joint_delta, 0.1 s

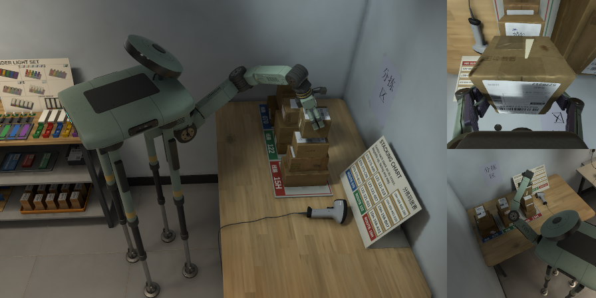R joints -1 117 66 77 89 101 -51, 679 -400 383, 39 -23 -89, 50 86 0, 101. Torso joints 586. Base. Camera -353 -1283 1438, 39 61 -69, 84 -54 -1

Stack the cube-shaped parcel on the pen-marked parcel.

R483484502539509480480495 B500500500
